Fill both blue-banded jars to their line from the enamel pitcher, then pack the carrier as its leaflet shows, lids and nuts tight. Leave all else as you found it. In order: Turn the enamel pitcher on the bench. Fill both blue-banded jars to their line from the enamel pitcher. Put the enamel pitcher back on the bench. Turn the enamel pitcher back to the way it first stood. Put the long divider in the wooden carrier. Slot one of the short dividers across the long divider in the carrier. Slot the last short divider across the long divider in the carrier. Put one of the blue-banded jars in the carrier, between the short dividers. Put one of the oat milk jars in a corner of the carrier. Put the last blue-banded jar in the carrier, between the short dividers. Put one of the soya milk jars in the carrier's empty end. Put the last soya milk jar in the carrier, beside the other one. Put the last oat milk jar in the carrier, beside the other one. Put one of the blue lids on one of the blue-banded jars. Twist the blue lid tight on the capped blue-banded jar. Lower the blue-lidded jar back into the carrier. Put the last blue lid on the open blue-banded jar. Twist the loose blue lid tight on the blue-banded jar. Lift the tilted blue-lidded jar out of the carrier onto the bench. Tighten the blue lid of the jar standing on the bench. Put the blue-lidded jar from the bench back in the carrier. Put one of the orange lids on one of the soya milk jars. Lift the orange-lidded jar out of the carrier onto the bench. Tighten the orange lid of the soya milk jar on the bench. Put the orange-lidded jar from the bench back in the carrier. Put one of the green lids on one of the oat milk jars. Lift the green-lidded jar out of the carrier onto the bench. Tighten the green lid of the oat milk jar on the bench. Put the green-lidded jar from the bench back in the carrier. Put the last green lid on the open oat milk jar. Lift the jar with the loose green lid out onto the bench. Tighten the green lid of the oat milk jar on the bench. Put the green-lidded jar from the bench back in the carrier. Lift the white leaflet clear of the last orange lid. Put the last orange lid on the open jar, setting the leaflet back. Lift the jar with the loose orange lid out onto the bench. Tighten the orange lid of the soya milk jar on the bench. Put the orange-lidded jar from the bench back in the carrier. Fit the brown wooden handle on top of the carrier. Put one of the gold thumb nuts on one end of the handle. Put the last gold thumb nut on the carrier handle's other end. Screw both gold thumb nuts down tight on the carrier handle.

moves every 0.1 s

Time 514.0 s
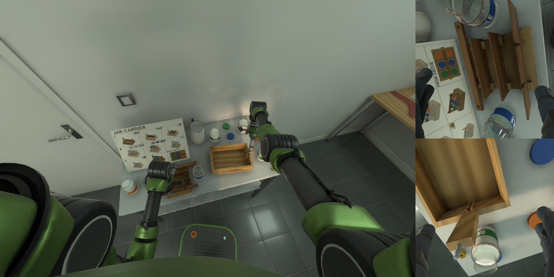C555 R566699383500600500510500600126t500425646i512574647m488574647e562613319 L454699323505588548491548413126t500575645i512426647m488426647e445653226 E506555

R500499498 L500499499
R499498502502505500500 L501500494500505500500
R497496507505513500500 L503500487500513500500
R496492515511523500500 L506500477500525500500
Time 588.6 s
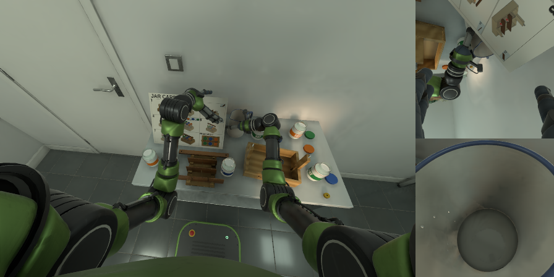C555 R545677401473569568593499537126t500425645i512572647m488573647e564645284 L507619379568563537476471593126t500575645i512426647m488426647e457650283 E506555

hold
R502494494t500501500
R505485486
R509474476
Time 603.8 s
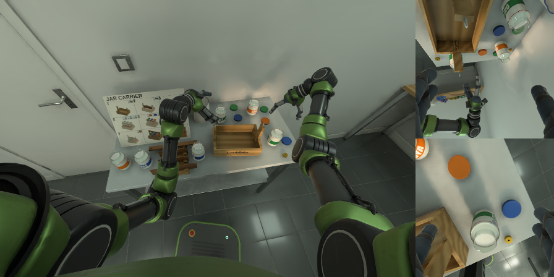C555 R606651397501600500596499473125t500429645i512570646m488570646e588611314 L505621377566565537476472593117t500568646i512434647m488434647e456651281 E506555

L469535470491498514500t500489500i500511500m500511500
L462542464489497517500t500489500i500511500m500511500
L459544461489497519500t500489500i500511500m500511500
L457545460489497519500t500489500i500511500m500511500
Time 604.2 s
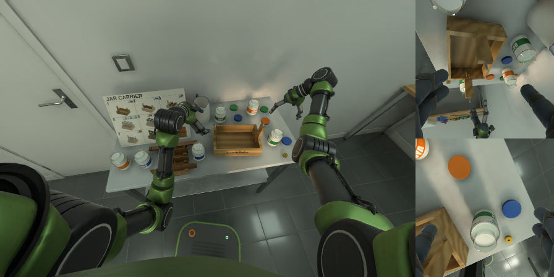C555 R606651397501600500596499473125t500429645i512570646m488570646e589611314 L494634366552580531477478595090t500554646i512447647m488447647e453654272 E506555

L457545459488498519500t500489500i500511500m500511500
L457545459488499519500t500489500i500511500m500511500
L457544458488499520500t500489500i500511500m500511500
L456543458488499520500t500489500i500512500m500512500
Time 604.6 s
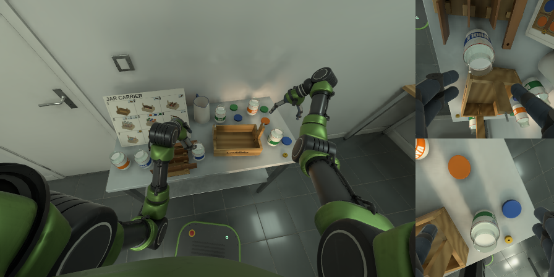C555 R606651397501600500596499473125t500429645i512570646m488570646e589611314 L479650352532593520479486597064t500541646i512460647m488460647e449656259 E506555

L456542458488500520500t500488500i500512500m500512500
L457540459488500519500t500488500i500512500m500512500
L460537461489501518500t500487500i500513500m500513500
L467530468491501515500t500494499i500504499m500504499
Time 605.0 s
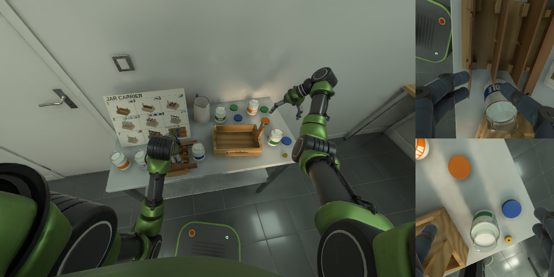C555 R606651398501600500596499473125t500429645i512570646m488570646e589611314 L464664338510599507481495598035t500527646i512474647m488474647e446656245 E506555

L475522476493501511500t500484494i500513496m500513496
L485512486t500495499i500504499m500504499
L493505493498500503500t500487495i500511497m500511497
Lt500505503i500498502m500498502
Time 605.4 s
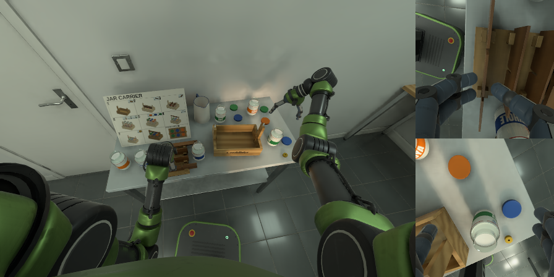C555 R606651398501600500596499473125t500429645i512570646m488570646e589611314 L457670332501600500482500598015t500516643i512483645m488483645e445655239 E506555

hold
hold
L500507500t500503501
L500514500500501500500t500499500i500501500m500500501
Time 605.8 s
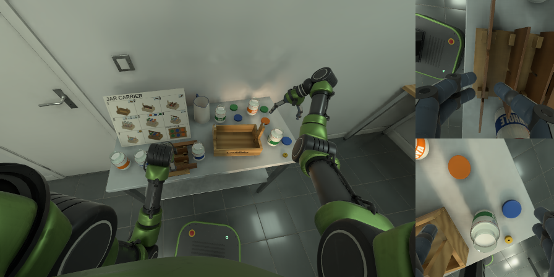C555 R606651398501600500596499473125t500429645i512570646m488570646e589611314 L457671332500600500482500598023t500521646i512481647m488481647e445655239 E506555

L500520500t500496499i500503499m500503499
L500520500t500497500i500502500m500502500
L499519499t500496499i500503499m500504499
L499517499t500501500i500499500m500500501
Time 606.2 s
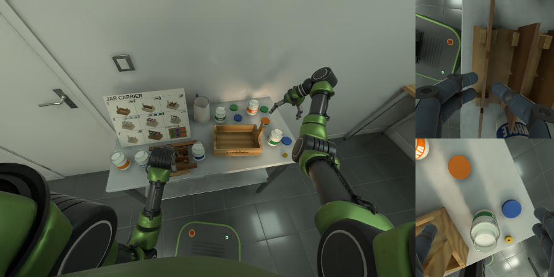C555 R606651398501600500596499473125t500429645i512570646m488570646e589611314 L457677332500600500483500599017t500517645i512483646m488483646e444655236 E506555

L499511499t500501500i500500501m500500501
Li500500501m500499500
L500501499
Lt500497501i500504500m500506500
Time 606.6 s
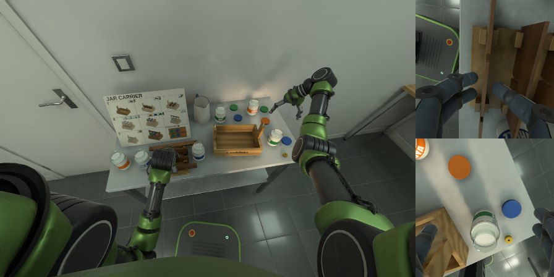C555 R606651398501600500596499473125t500429645i512570646m488570646e589611314 L457680332500600500483500599018t500518645i512483647m488483647e444655235 E506555

Lt500496501i500506500m500505500
Lt500495500i500506500m500506500
Lt500494500i500506500m500506500
Lt500494500i500506500m500506500
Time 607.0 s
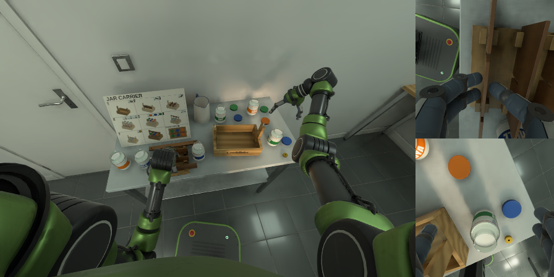C555 R606651398501600500596499473125t500429645i512570646m488570646e589611314 L457680332500600500483500599007t500513646i512489647m488489647e444655235 E506555

Lt500494500i500506500m500506500
Lt500494500i500505500m500505500
Lt500496498i500504498m500504498
Lt500492495i500506496m500506496
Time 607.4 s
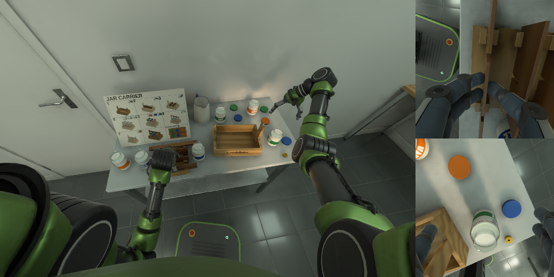C555 R606651398501600501596499473125t500429645i512570646m488570646e589611314 L457680332500600500483500599000t500510647i512492648m488492648e444655235 E506555

Lt500489494i500509495m500509495
hold
hold
L499490499
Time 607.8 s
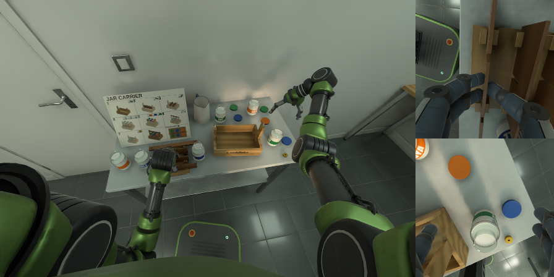C555 R606651398501600500596499473125t500429645i512570646m488570646e589611314 L457680332500600500483500599000t500509645i512493647m488493647e444655235 E506555

L500479500
L506468501499499498500
L513463504497499495500
L526457508494499492500
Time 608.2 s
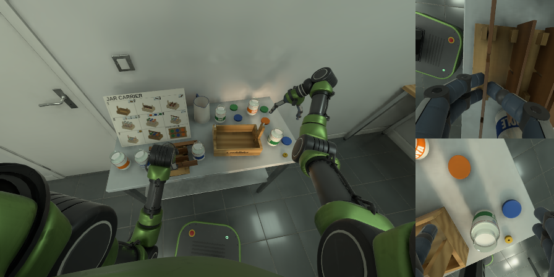C555 R606651398501600501596499473125t500429645i512570646m488570646e589611314 L459672333502600499482501598000t500509645i512493647m488493647e445656240 E506555

L536451514494500490500
L545449520495501489500
L548451525498502490500
L551456530501502491500
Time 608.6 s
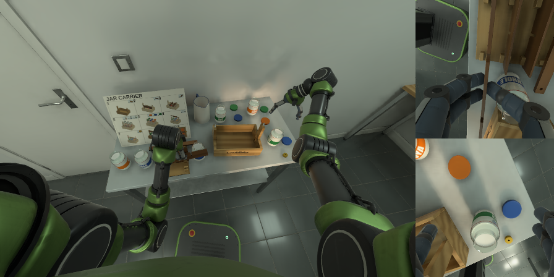C555 R606651398501600500596499473125t500429645i512570646m488570646e589611314 L473656338514599494484509598000t500509645i512493647m488493647e450655262 E506555

L552461533503499493500
L554466536504494494500
L555471537503489497500
L559477537503485499500
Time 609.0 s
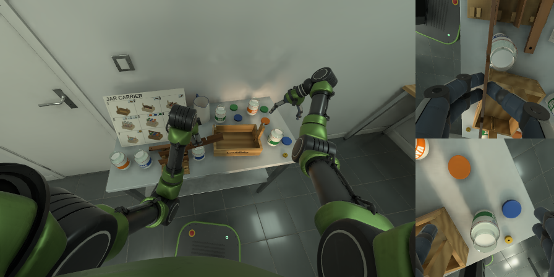C555 R606651397501600500596499473125t500429645i512570646m488570646e589611314 L492643351520598498479506598000t500509645i512493647m488493647e460650280 E506555

L562484535502484502500
L565493531501488504500
L567501526498493506500
L567512524496497506500
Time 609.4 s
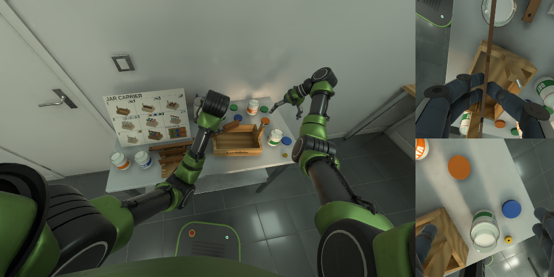C555 R606651397501600500596499473125t500429645i512570646m488570646e588611314 L514640362516599501465505593000t500509645i512493647m488493647e475642292 E506555

L565520525495498506500
L561527529496501507500
L555530532497503508500
L542532528499505507500
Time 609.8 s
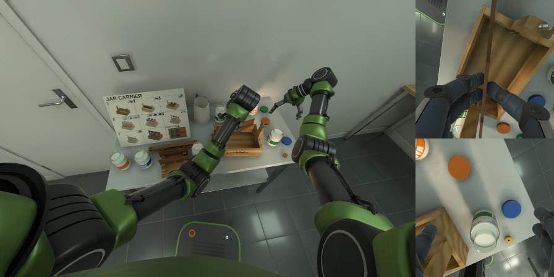C555 R606651397501600501596499473125t500429645i512570646m488570646e588611314 L535648372507600495464507593000t500509645i512493647m488493647e488631300 E506555

L528532521500506505500
L513531511
L504528504
L499519500
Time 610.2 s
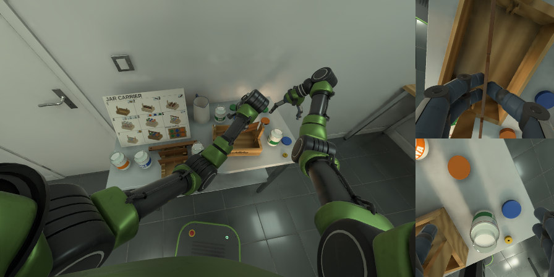C555 R606651397501600501596499473125t500429645i512570646m488570646e588611313 L543659378502600494469506595000t500509645i512493647m488493647e492626302 E506555

L498510499
L498502500500500500500
L498500499500500500500
hold
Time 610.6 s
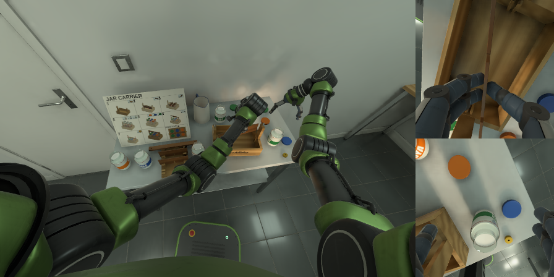C555 R606651397501600500596499473125t500429645i512570646m488570646e588611314 L543661378502600494469506595000t500509645i512493647m488493647e492627301 E506555

L498500499
L497506499500502501500
L496511500500504501500
L497511499500508501500
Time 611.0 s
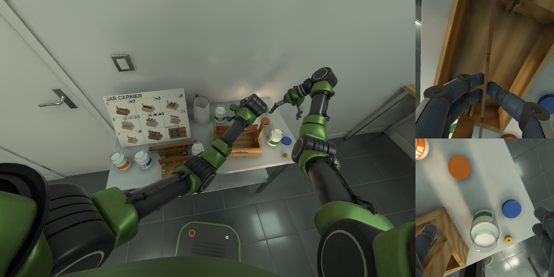C555 R606651397501600501596499473125t500429645i512570646m488570646e588611314 L542663378501600494470506595000t500509645i512493647m488493647e491628301 E506555

L498506499500511500500
L499501499500514500500
L499499499500515500500
L499499499500515500500
